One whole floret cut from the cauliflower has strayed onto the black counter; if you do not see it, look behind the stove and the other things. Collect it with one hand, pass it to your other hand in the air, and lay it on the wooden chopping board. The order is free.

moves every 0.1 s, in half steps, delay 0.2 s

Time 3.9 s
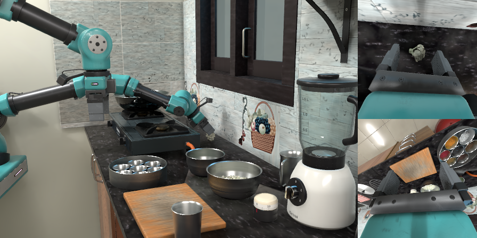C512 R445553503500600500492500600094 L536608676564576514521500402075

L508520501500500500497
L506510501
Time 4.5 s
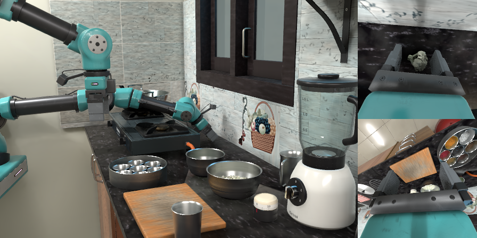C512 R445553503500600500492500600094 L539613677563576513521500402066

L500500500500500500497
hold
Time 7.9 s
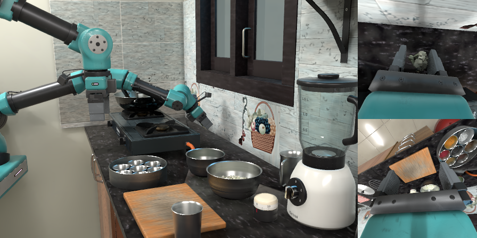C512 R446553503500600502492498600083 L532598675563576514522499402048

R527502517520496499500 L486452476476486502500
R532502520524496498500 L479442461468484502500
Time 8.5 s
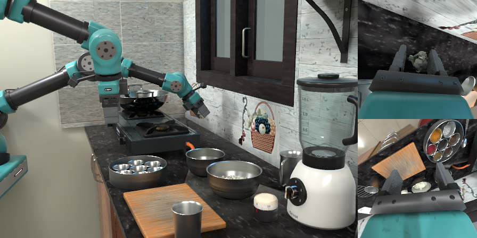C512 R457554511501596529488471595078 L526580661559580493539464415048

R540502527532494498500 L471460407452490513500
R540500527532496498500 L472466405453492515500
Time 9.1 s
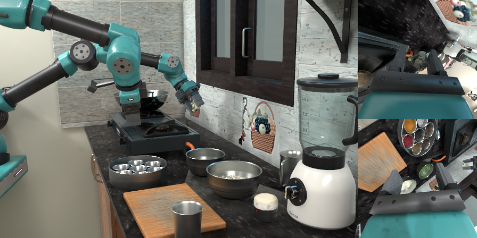C512 R468554519500582557483444581078 L517570632549576458553436445048

R537500530532494498500 L472480405452500521500
R535502528530496499500 L473482406454502522500
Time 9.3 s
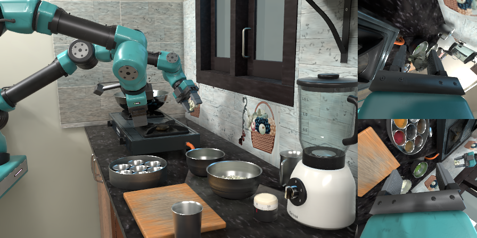C512 R474555523499573569480433571078 L513567619543569442559430461048

R538502528530496499500 L472484405454504522500
R538500531532496498500 L473488406454504522500
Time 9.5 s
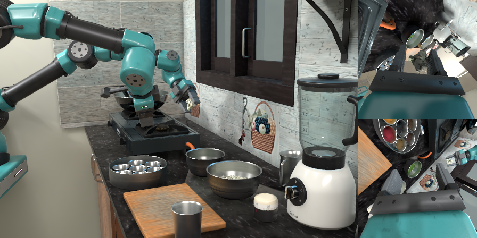C512 R477555525499567574479427565078 L511565611539564434564429470048

R535500528532496498500 L473488409455506524500
R535502528530496496500 L474490410455508524500
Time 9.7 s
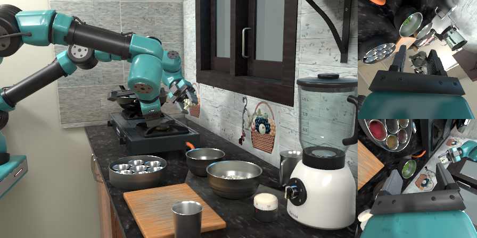C512 R481555529498558582478420556078 L508563601534554423569430481048

R534502532530496496500 L472490412455508524500
R530500535530494499500 L471490410456508525500
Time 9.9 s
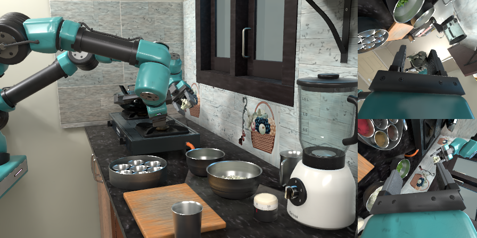C512 R485555533497545589475413543078 L504562589526540412576435493048

R526500533528494500500 L471494410455510526500
R521502529526496497500 L472494415456510525500
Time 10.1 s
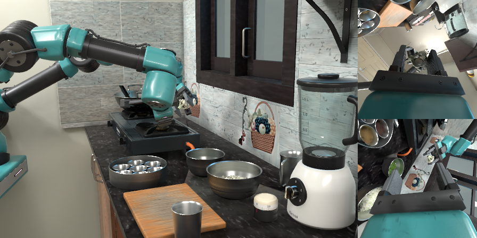C512 R488555536496538593475410535078 L502560581521531407580441499048

R516502526522498498500 L473496416457510527500
R509502521517498499500 L472496415457510527500
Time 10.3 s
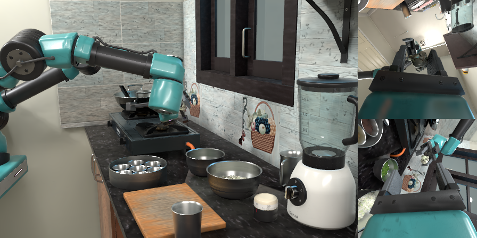C512 R490555539494528596473407526078 L499560572516517403586449505048

R504500515512498498500 L474498420459510525500
R502500509507500499500 L475498428462510523500
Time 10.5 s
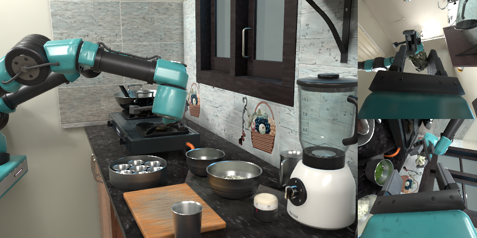C512 R491555542493522597473406520078 L496559562511502401591459509048

L482500445471508518500
L488498466483506511500
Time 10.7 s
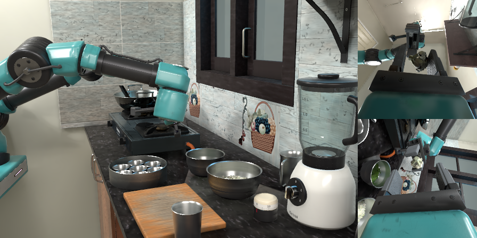C512 R492555543493519598473405517078 L493559554508489401594469511048

L493500485491502505500
hold
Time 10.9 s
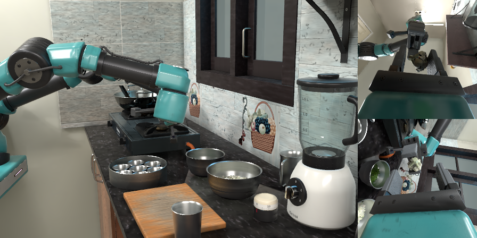C512 R492555543493519598473405516078 L492558550506482402596474511048

hold
hold
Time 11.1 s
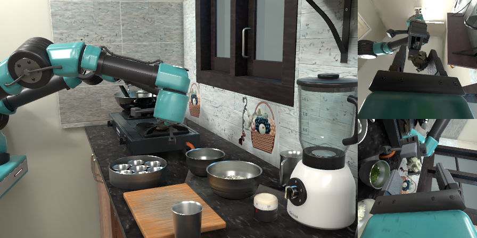C512 R492555543493519598473405516078 L492558550507480402596475512048

hold
R502504506500500500497
R504508512500500500496
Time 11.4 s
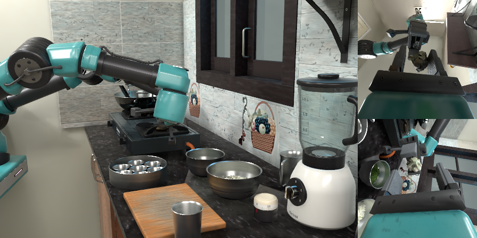C512 R492555543493519598473405517078 L492558550507481402596475512048

R506514526
R505516537500500500497
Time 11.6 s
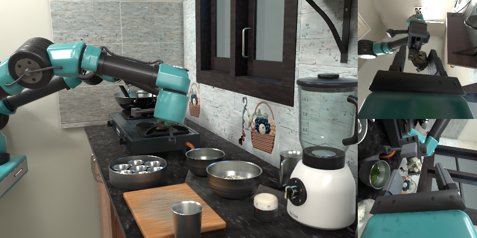C512 R492556544493519598473405517074 L492559550507481402596475512048

R502516547
R501512548500500500497
